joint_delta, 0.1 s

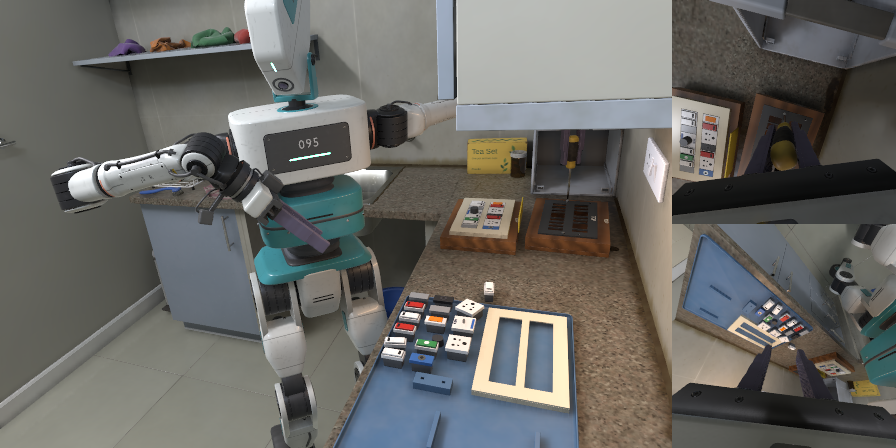R joints 98 52 -83 110 121 -65 -34, 421 -59 284, 0 67 -75, -100 0 0, 46. L joints 84 108 -72 35 81 -99 -91, 32 831 183, 0 -1 -100, 29 96 -1, 29. Torso joints 382. Base. Camera 1238 -209 666, -90 21 -39, 27 96 -11

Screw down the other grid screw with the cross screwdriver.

L510500501502492497786471 B500500500
